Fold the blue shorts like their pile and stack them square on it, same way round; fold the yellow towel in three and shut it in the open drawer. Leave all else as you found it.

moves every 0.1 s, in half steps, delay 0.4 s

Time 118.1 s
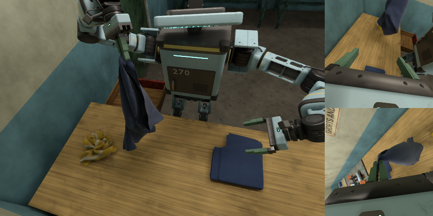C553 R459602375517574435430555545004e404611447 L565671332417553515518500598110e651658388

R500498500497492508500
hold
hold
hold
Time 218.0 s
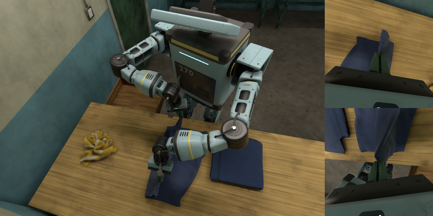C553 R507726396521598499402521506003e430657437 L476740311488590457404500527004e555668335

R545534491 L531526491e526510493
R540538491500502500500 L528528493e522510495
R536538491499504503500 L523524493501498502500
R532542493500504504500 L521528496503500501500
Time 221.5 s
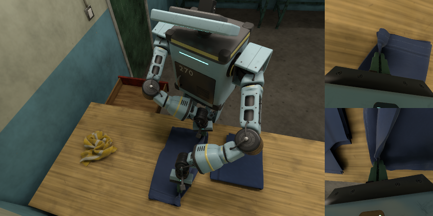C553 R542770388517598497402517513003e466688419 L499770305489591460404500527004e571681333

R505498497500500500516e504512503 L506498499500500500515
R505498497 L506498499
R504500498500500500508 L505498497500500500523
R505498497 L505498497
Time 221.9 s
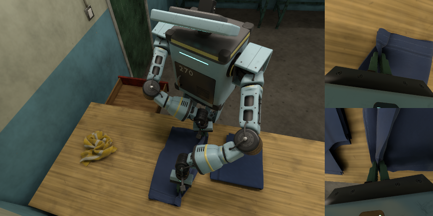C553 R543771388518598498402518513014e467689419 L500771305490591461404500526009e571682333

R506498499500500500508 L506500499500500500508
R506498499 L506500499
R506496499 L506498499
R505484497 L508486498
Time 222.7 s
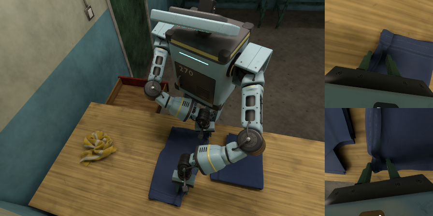C553 R545770388518598498402518513040e469690419 L502770304489591461404500527040e574681332

R501464497 L513466500e517474494
R484458499501498502500 L514460509504506498500
R464452500499496503500 L514452518507512496500
R456450502500494504500 L515448521509516495500
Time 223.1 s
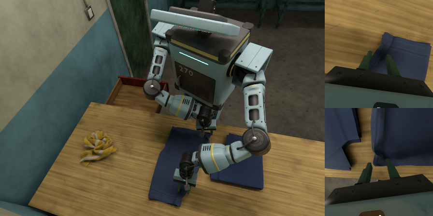C553 R546763387518598498402518513040e468687418 L504763304489591461404500527040e578677330

R454450503502494504500e463460503 L515448520509516495500
R456450502502494504500 L517448520509514495500
R456450502500494504500 L515448521509514495500
R455450500500496504500 L515448521507516496500
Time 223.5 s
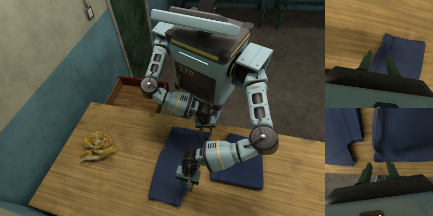C553 R543753387517599498402517512040e464682417 L507754306489592464405500531040e583671329

R454450503502496504500 L515448521509516495500e525468501
R456450502502494504500 L515448521509514495500e522468500
R456450502500494504500 L515446521509514495500e523472502
R456452502500494504500 L517452520509514495500e523478502
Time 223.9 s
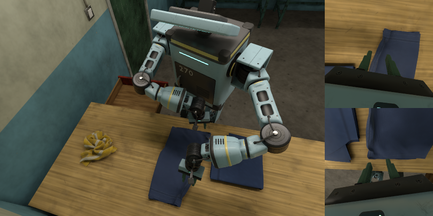C553 R533742387514599499401514507040e456673419 L510743310488595471409501542040e590665328

R460452500 L514450518507514496500
R476472501501498502500 L511472512505508497500
R491490500
hold
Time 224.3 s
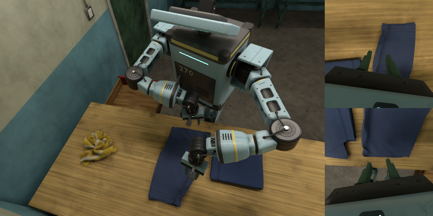C553 R521730388510599500401510503040e446664423 L514730316488597480415500553040e597657328

hold
hold
hold
R480522510498490501500 L515508520501514497500
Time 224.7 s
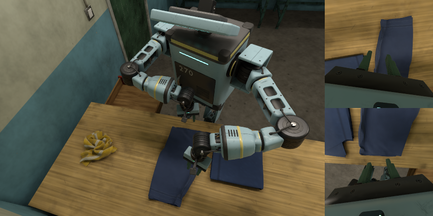C553 R517724388509600500400509501040e444661424 L516724318488598483418500558040e598656329

R460542518495480503503 L531516538501526497503
R453548522492478502500 L537520546501530497500
R455544521492478502500e463512533 L534518545501530497500
R455546521494476501500e465510532 L534518545504532498500
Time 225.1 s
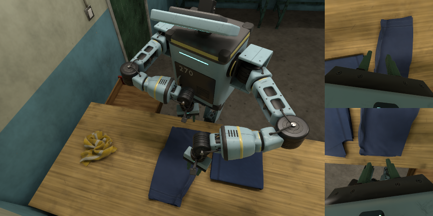C553 R516725388509600500400509500040e444661424 L516724318488598483419500559040e598656329

R454546519495476503503 L536518544504530498504
R452548520493478504500 L538520543503530496500
R452546520492478502500 L536518544501530497500
R455546521494478501500 L534518545501530497500e527500509
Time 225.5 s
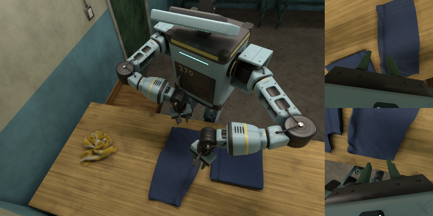C553 R506735393508600496402507483043e436665430 L524729328486598487435501576043e606658330

R455546521495478503504 L536518544503530496503
R454546519493478504500 L536518544503530496500
R457544517493480504500 L534518541503528496500
R474526511496488502500 L522510525502518499500
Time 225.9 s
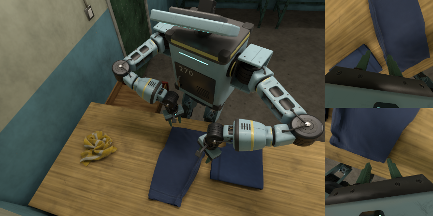C553 R496746397507599492406504465046e429669438 L532733338486599492454501589047e613660332

R491508505 L506504508
L500502500500500500500
R500500500500500500500
hold
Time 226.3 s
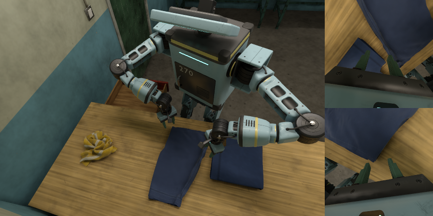C553 R486755401507599488413500451050e423672447 L540736347487599497474500597050e619661334

L498500501 B500500501
R498500501500502500500 L496500500 B500500503
R496500502 L493500499500502500500 B500499505
R496500505500502500500 L490500498500504500500 B500499507
R494500505500504500500 L486498498500504500500 B500499509
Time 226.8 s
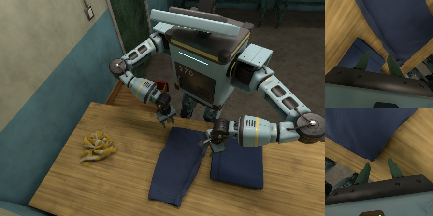C553 R486756402507599488413500450050e422673448 L540737348487599497475500597050e620661334

R492500506500506500500 L484500499500504500500 B499499510
R493500508500506500500 L483500497500504500500 B499499512
R491500509500506500500 L481500498500506500500 B499499514
R491500509500506500500 L479500498500506500500 B500499516
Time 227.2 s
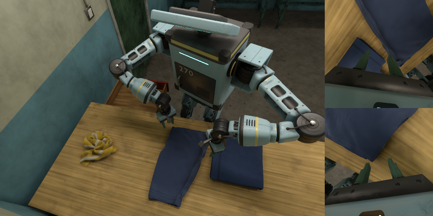C553 R486756401507599488413500450050e422673447 L540737348487599497475500597050e620661335

R489500510500506500500 L476500497500506500500 B500499517
R488500511500508500500 L474500498500508500500 B499498518
R489500513500508500500 L473500496500508500500 B499498520
R489500514500508500500e493494513 L470498499500508500500 B499498521
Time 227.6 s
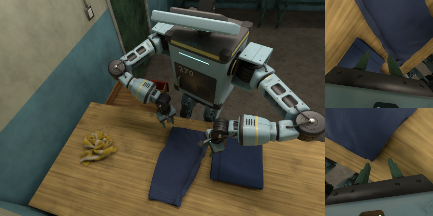C553 R486755402507599488413500451050e420673446 L540737348487599497475500597050e620661337

R486500512500508500500e491494514 L470500498500510500500 B499498521
R486500512500510500500e489498514 L469500496500510500500 B499498522
R485502514500510500500 L469502496500508500500 B499498523
R484500513500510500500 L467498497498510501500 B499498524
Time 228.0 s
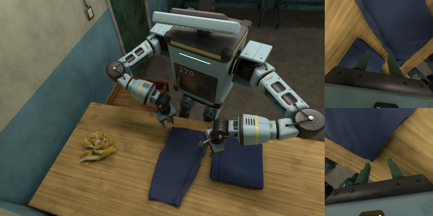C553 R486755402507599488413500451050e418673442 L540737348487599497475500597050e620661340

R485500514500508500500 L467498497500510500500e465492489 B499498524
R488500515500508500500 L467500497500510500500 B499498523
R487500514500510500500 L467500497500510500500 B500498523
R485500514500510500500 L467500497500508500500 B500498523
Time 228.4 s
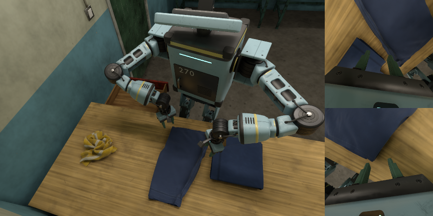C553 R486756402507599488413500451050e417672438 L539737348487599497475500597050e620661344

R485500514500510500500 L469500496500508500500 B499498523
R487502514500508500500 L471500497500508500500 B499498522
R487500514500508500500 L472500498500510500500 B499498521
R488500511500508500500 L471500497500508500500 B499498521
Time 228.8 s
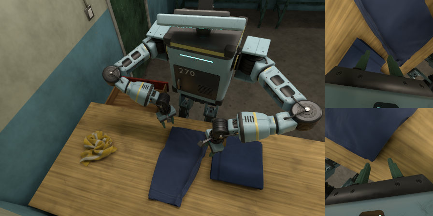C553 R486755402507599488413500451050e414673433 L539736348487599497476500597050e620660349

R488500511500508500500 L472500498500508500500 B499498520
R489500510500508500500 L474500498500508500500 B499498518
R489500510500506500500 L477500498500506500500 B499499516
R491500509500506500500 L479500498500506500500 B500499515
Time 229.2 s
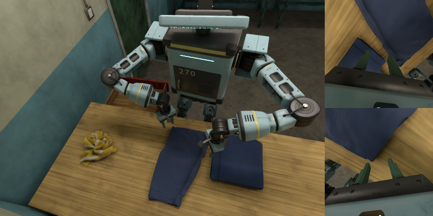C553 R486756402507599488413500451050e413673430 L539736348487599497476500597050e620660352

R493500508500506500500 L483500497500506500500 B500499514
R492500506500506500500 L485500497500504500500 B500499512
R492500506 L486500498498504501500 B499499510
R496500505500502500500 L488500499498504501500 B499499509
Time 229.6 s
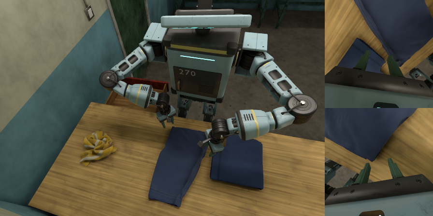C553 R485756402507599488413500451050e412674426 L539737348487599497476500597050e620661357

R497500504500502500500 L491500500 B500499507
R497500504500502500500 L493500499500502500500 B500499504
L496500497 B500500502
hold
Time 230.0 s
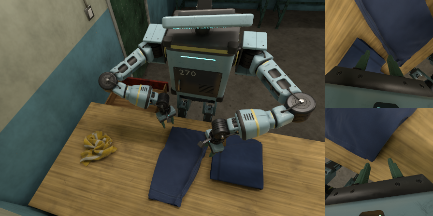C553 R486756402507599488413500451050e411674424 L539737348487599497476500597050e620661358

hold
hold
hold
R506500499500486500500 L501506524500510500500
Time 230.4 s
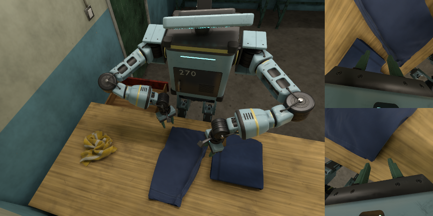C553 R485756402507599488413500451050e411674423 L539737348487599496476500597050e620661359

R515500499500472500500 L503516550500518500500
R519502502500468500500 L504522561500522500500
R517504503500468500500 L503524563500522500500
R516506501500468500500 L502524562500522500500
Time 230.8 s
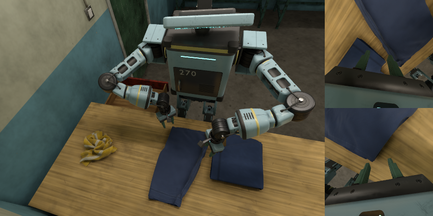C553 R486756402507599488413500451050e411674423 L539736348487599496476500597050e620661359

R516506501500468500500 L502524560500522500500
R517504503500470500500e517490480 L503524559500522500500e495508498
R519504502500470500500 L504524561500522500500
R518504500500468500500 L503522559500522500500
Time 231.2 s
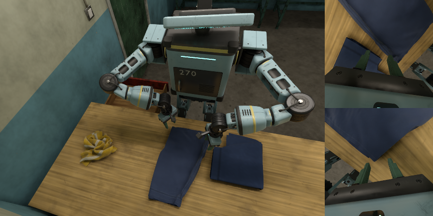C553 R489756402510599490426500432050e413673420 L540741360486599498491501600050e621664360

R516504501500468500500 L504524556500522500500
R514510502496478502500 L503528546498516501500
R513516503495486503500 L503534532496508502500
R513518503495488503500 L501536524494506501500
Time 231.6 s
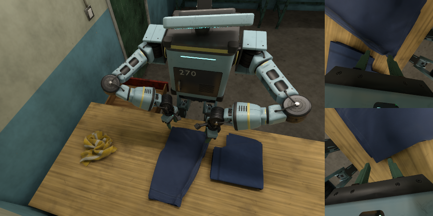C553 R493757402512599492445500417050e416672416 L541746373486599500508501600050e620667360

R512518501494488501500 L501536524494506501500
R512520501494490501500 L501536524494504501500
R512520501493490504500 L503536523494504501500
R513518503493488504500 L503536523493506504500
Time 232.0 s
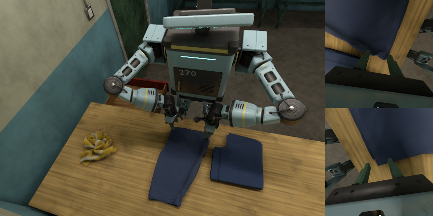C553 R497760403512599492462497408050e421673412 L541753384486599500520503598050e617674360

R510518502494490501500 L502536521495506503500e489526505
R507522501496494502500 L501534515e488520504
R502524499 L500530504
R500526500500500500500 L500530500
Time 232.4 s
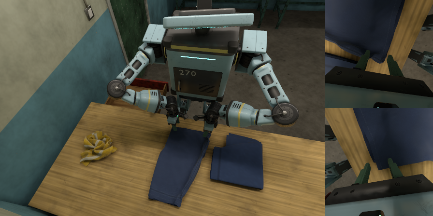C553 R499764403511599488469492405050e423676411 L542760389485599496524508597050e615679361

R500524500 L500526500498500501500
R500514500 L500516500
hold
R500500500
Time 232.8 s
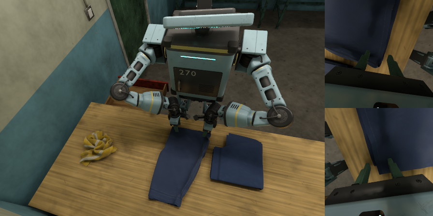C553 R501768403510598486474489404050e426679410 L542768392484599494526510596050e614684362

hold
hold
hold
L500498500
R500498500 L500496500
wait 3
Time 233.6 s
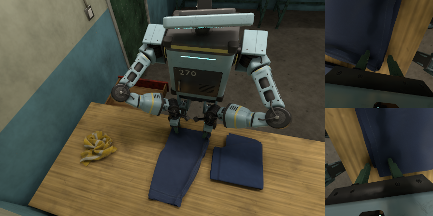C553 R501772403511598486474489404050e426682410 L542772392484598493526511596050e613686363

R500502500
R500504500 L500504500
R500506500 L500506500
R502506499 L500506500
R502506499 L499506498
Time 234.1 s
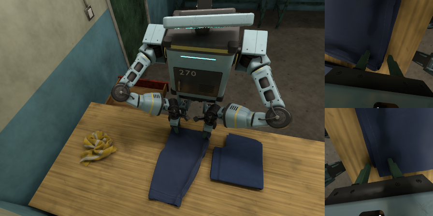C553 R501771403511598486474489404050e426681410 L542771392484598493526511596050e613686362

L499506498
R500506500 L498506501
R500506500 L498506501
R502506499 L500506500
